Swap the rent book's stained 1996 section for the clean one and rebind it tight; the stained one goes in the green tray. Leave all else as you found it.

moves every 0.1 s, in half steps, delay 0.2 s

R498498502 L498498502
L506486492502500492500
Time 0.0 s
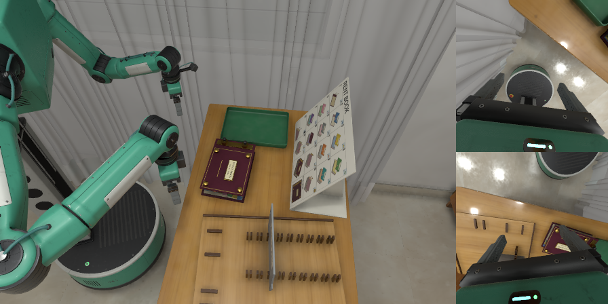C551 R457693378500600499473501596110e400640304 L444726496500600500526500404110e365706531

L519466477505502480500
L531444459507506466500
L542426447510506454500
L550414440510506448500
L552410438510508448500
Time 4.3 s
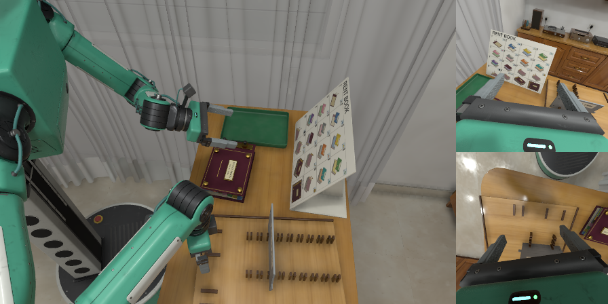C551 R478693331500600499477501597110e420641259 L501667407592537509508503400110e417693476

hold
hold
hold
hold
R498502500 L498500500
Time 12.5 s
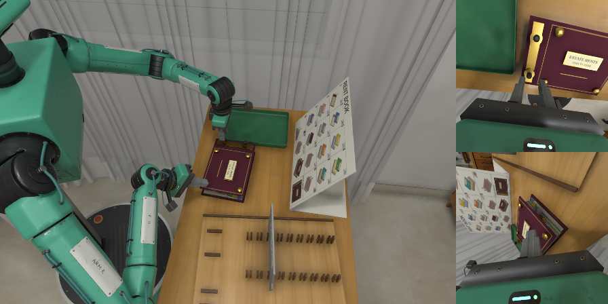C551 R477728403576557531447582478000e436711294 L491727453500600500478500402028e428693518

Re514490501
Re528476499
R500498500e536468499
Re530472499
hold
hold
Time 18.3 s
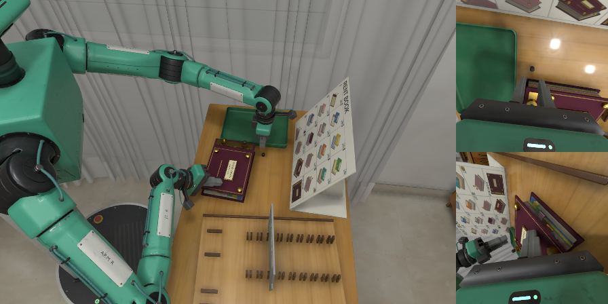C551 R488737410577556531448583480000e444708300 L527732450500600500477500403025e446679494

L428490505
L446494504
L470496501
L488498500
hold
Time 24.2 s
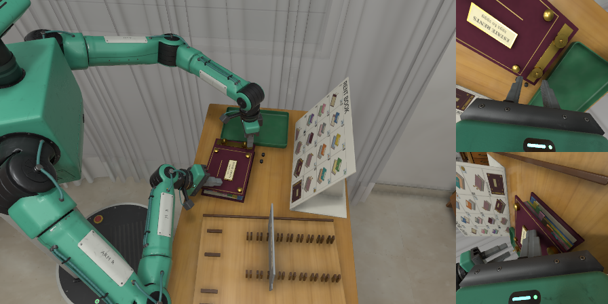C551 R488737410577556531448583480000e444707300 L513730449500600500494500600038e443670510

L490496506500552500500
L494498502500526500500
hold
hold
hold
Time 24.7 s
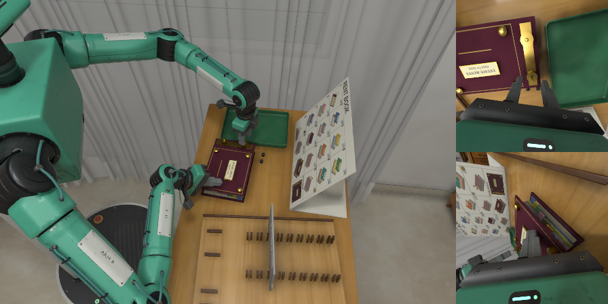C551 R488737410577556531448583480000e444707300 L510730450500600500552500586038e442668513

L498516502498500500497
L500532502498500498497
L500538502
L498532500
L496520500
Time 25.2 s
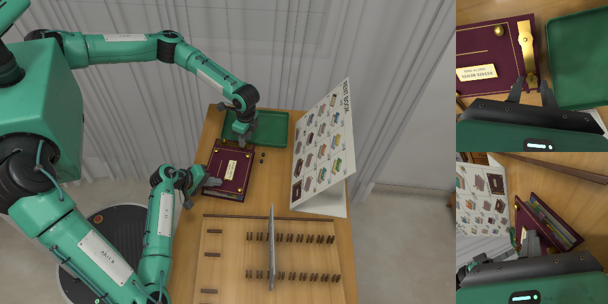C551 R488737410577556531448583480000e445707300 L511734451501600499552500585035e442670513

hold
hold
L498498502500500500465
hold
hold
hold
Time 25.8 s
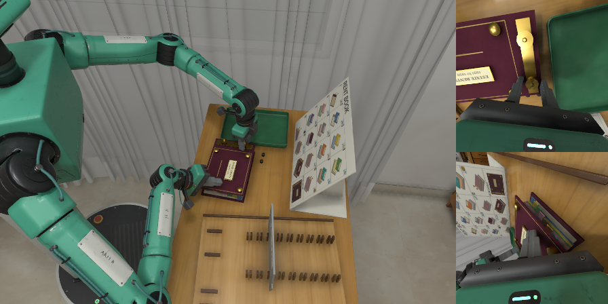C551 R488737410577556531448583480000e444707300 L511738450501600499552500585029e441672513

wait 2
L498498500500450500500
L498498500500400500500
L498498500500378500500e498512494
L498498500500378500500
L498498500498378500500
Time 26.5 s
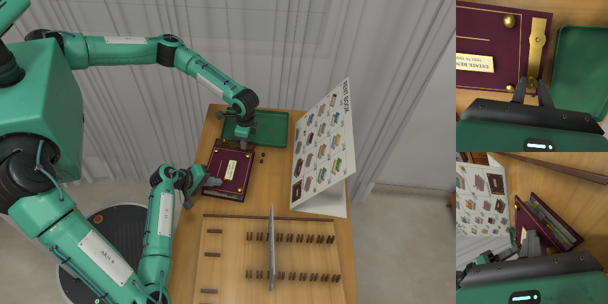C551 R488737410577556531448583480000e444707300 L511738450501600500519500598023e441674512

L498498500498378500500
L498498500498378500500
L498498500498378500500e498516492
L498498500498378500500
L498498500500376502500
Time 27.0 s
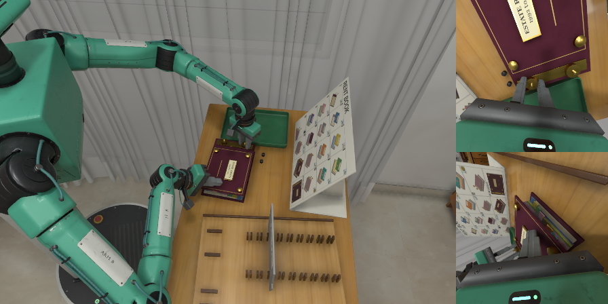C551 R488737410577556531448583480000e444707300 L511738450501600500420501560023e439679511

L498498500500378502500
L498498500498378500500
L498498500498378500500
L498498500498376500500e496520488
L498498500498378502500
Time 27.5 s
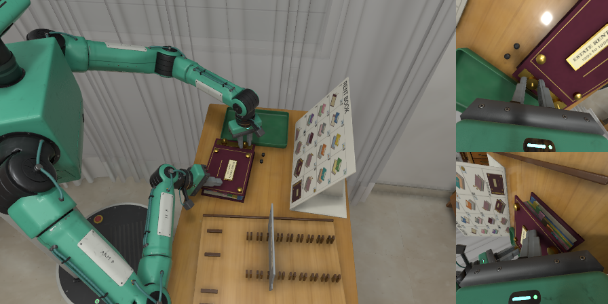C551 R488737410577556531448583480000e444707300 L511738450501600500411501455023e438684509

L498498500498378502500
L498498500498378500500
L498498498498378500500
L498498498498378500500e493526482
L498498498498378500500
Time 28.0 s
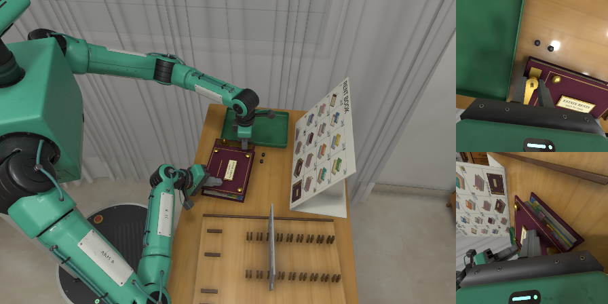C551 R488737410577556531448583480000e444707300 L511738451501600500503500400023e436691506

L498498498498376500500
L498498498498378500500
L498498498498378500500e491528474
L498498498498378500500
L498498498498378500500
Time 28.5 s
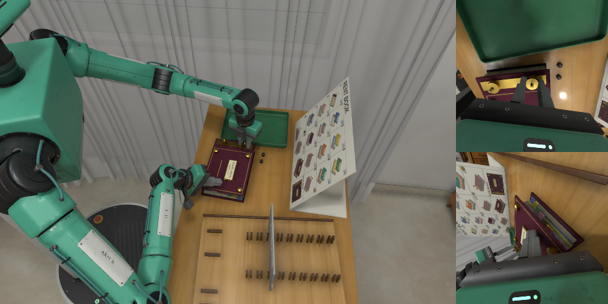C551 R488737410577556531448583480000e445707300 L511738451501600500591499459023e433699500

L498498498498396500510
L498498498498478500500e500502494
L498498498500568500500
L498498502500614498500
L498498502500622498500
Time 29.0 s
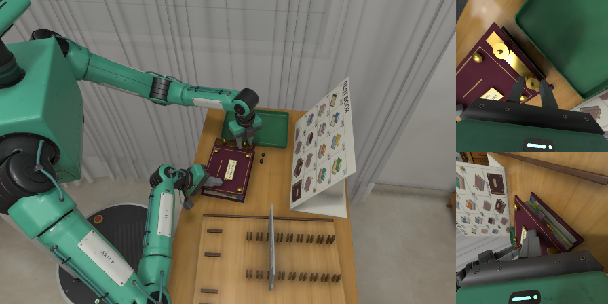C551 R488737410577556531448583480000e445708300 L511738450501600499592500540033e431705494

L498498502500622500500e511466530
L498496502500622500500
L498498502500624500500
L498500500500622500500
L498498500500620500500e513466518
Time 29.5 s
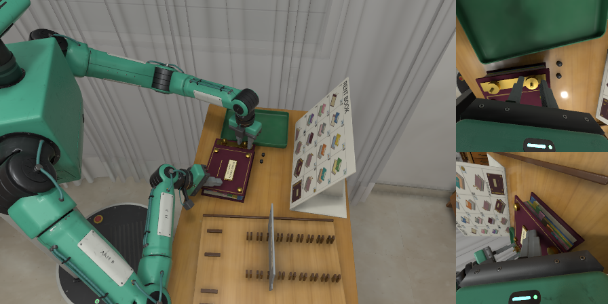C551 R488737410577556531448583480000e445707300 L511737450501600500578499437033e434697502

L498498502500622500500
L498496504500624500500
L498498500500622500500
L498498500500622498500
L498498502500622498500
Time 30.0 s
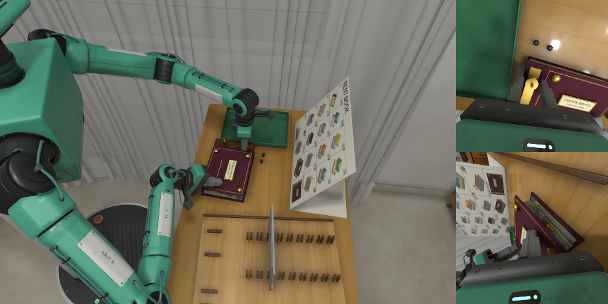C551 R488737410577556531448583480000e445708300 L511738451501600500477500403033e437689507

L498498502500622500500e510470508
L498498500500622500500
L498496500500622498500
L498498502500622498500
L498498502500622498500
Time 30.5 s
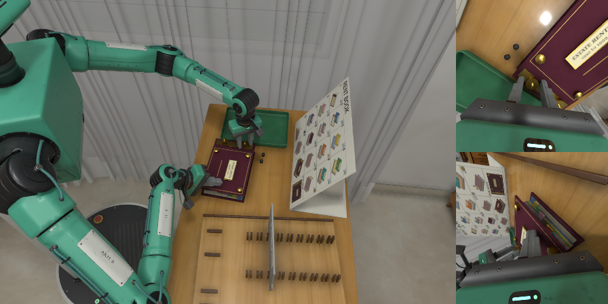C551 R488737410577556531448583480000e444707300 L511738450501600499402501478033e438682510

L498498502502622500500e510476500
L498498500502622500500
L498498500500622498500
L498498500500622498500
L498498502500616500467e506478502
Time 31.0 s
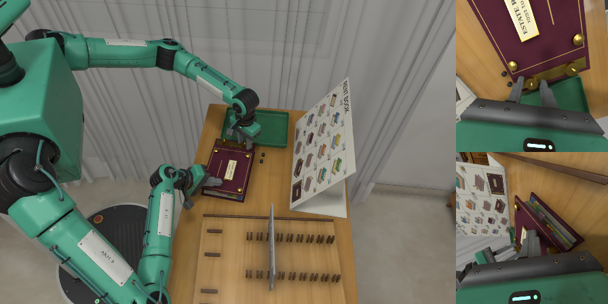C551 R488737410577556531448583480000e444707300 L511738450501600500438500579033e440677511

L498498502500574500500
L500496502
L500496500500504500500
hold
hold
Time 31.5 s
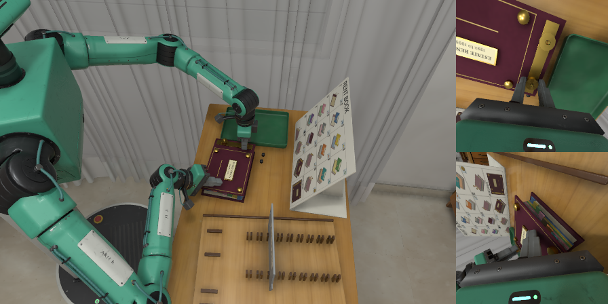C551 R488737410577556531448583480000e444707300 L510738450501600500511500599025e441673512

L500496500500448500500
L498496500498398500500
L498496500498378500500
L498496500500376500500
L498496500498376500500
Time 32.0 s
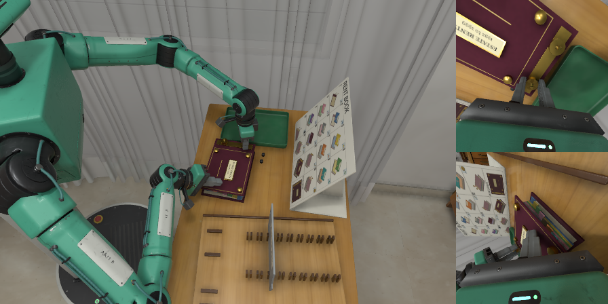C551 R488737410577556531448583480000e445707300 L510738450501600500477501597025e441675512

L498496502498376500500e496518494
L498496502500378500500
L498496502500378500500
L498496500500378500500
L498496500498376500500e496520490
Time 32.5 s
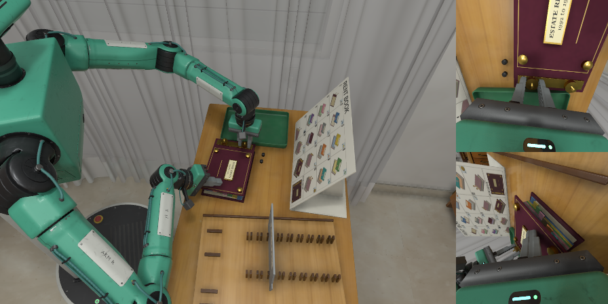C551 R488737410577556531448583480000e444707300 L511738450501600500402501520025e439680511

L498496500498378500500
L496496500498378500500
L496496500498378502500
L496496500498376502500
L496496500498376502500e495522484
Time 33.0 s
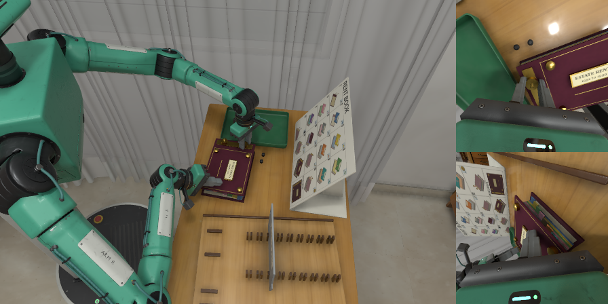C551 R488737410577556531448583480000e445707300 L511738450501600500439501421025e437686509

L496496498498378502500
L496496498498380500500
L496496498498378500500
L496496498496378500500e493528478
L498496498496378500500
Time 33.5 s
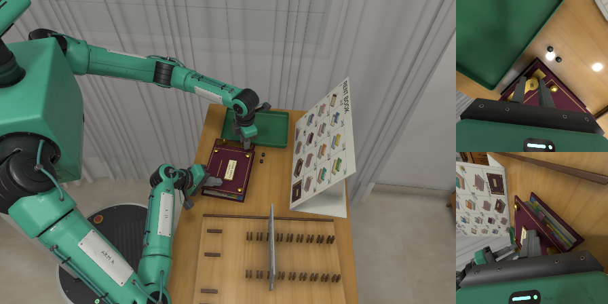C551 R488737410577556531448583480000e444707300 L511738451501600501546500411025e435693504

L498496498496378500500
L498496496498378500500
L498496496498376500500e491528470
L498496496498394500510
L498496496498478500508
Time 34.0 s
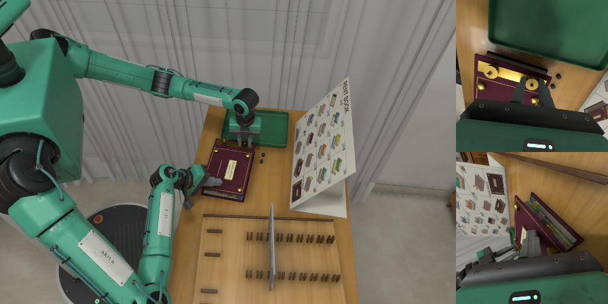C551 R488737410577556531448583480000e444707300 L511738451500600500600500502025e432702498

L498498498500568498500
L498500502500612498500e511468530
L498500502500622500500
L498498502500622500500
L498498502500624500500
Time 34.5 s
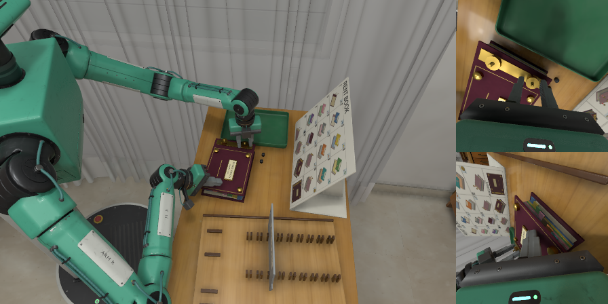C551 R488737410577556531448583480000e444707300 L511737450501600500600499500033e432701498

L498496502500622500500e511468524
L498498500500622500500
L498498500500622500500
L498498500500622500500
L498498502500622500500e509468516
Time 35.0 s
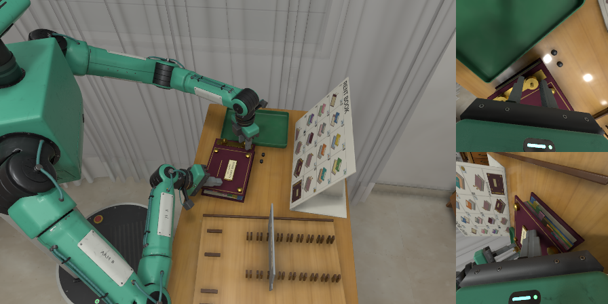C551 R488737410577556531448583480000e445708300 L511737450501600500543500410033e435693505

L498498502500622498500
L498498502500624498500
L498498500500622500500
L498496500500622500500
L498498502500624500500e510472506
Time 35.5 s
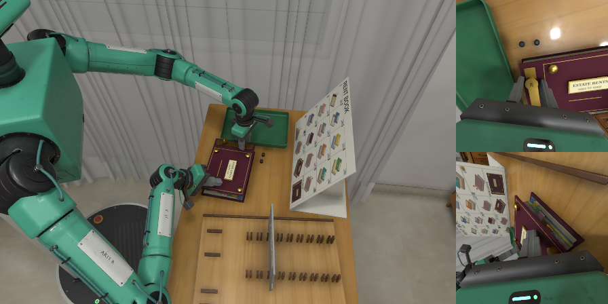C551 R488737410577556531448583480000e445707300 L511738450501600500437501422033e437686509

L498498502500622500500
L498496500500622498500
L498498500500622498500
L498498502500622498500
L498498502500622500500e508476502
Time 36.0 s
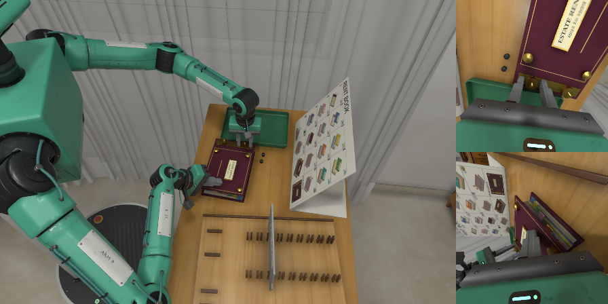C551 R488737410577556531448583480000e444707300 L511737450501600499403501523033e439680511

L498498502502622498500
L500498500502624498500
L498500500500614500467
L498496500500572500500
hold
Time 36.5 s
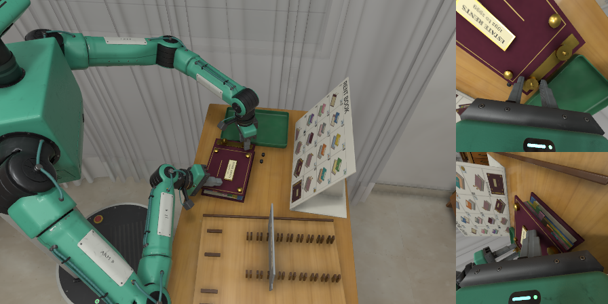C551 R488737410577556531448583480000e444707300 L511738450501600500479500598033e441674512

L498496500500504500500
hold
hold
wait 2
L498496500500450500500
L498496500498400500500e498510498
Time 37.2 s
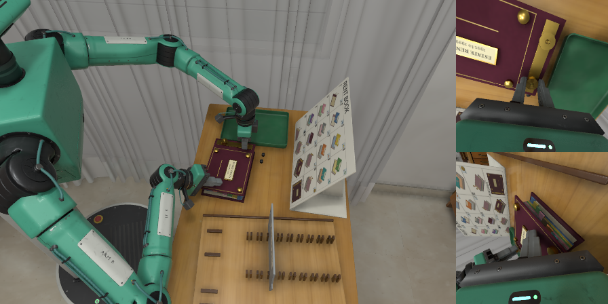C551 R488737410577556531448583480000e444707300 L511738450501600500511500599023e441673512

L498496500498380500500
L498496500498378500500
L498496500498376500500
L498496500498378500500
L498496500498378500500e496516494
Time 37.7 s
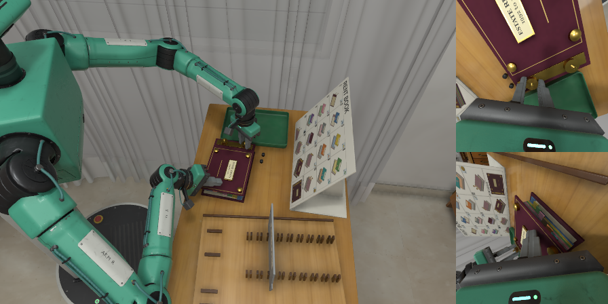C551 R488737410577556531448583480000e445708300 L511738450501600500428501570023e440677512

L498496500498378500500
L498496500498376500500
L498496500498376500500
L498496500498378502500
L498496500498378502500e496520488
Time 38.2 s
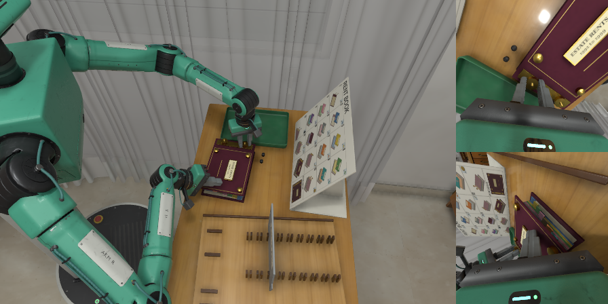C551 R488737410577556531448583480000e445707300 L511737450501600500406501465023e438682510

L498496500498378500500
L498496500498376500500
L498496500498376500500
L498496498498378500500
L498496498498378500500e493524482
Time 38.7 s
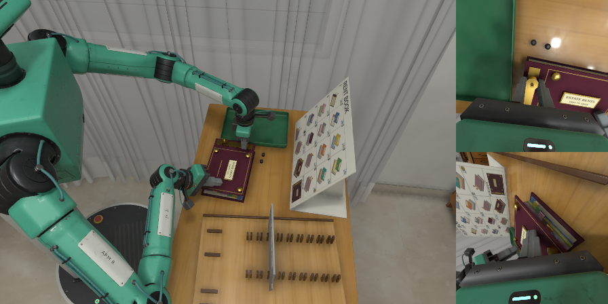C551 R488737410577556531448583480000e445708300 L511737451501600500491500400023e437689507

L498496498498378500500
L498496498498376500500
L498496498498378500500
L498496498498378500500e491528476
L498496498498380500500
